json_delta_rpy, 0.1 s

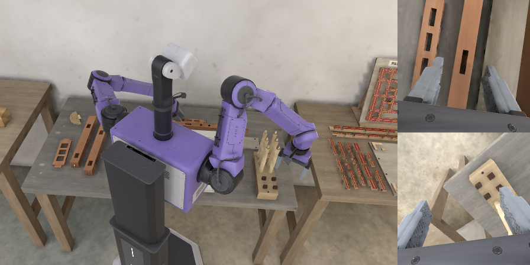R 352 -414 279, 0 0 -100, 0 100 0, 94. L 546 240 74, 24 -44 -86, -87 -49 0, 55. Base. Camera -594 -471 1276, 64 33 -69, 52 -85 7

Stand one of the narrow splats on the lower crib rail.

{"left": {"position": {"x": 1.6, "y": -3.0, "z": -6.3}}}
